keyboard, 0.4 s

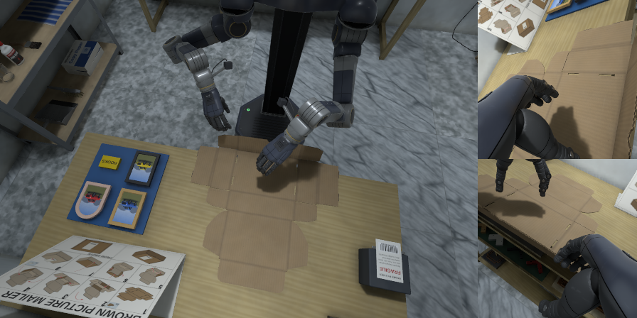R -62 775 499, 37 93 0, 4 -1 -100, 60, tips 15 10 125, 21 85 126, 4 85 125, -12 85 122, -27 87 109. L 98 766 322, 0 100 -1, 83 0 56, 89, tips 15 5 125, 21 -98 125, 4 -98 125, -12 -99 122, -28 -99 105. Base. Camera 1668, -2 92 39, 100 2 0

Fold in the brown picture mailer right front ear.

R> a1 f44 w3 L> a4 f73 w8 q1 x1
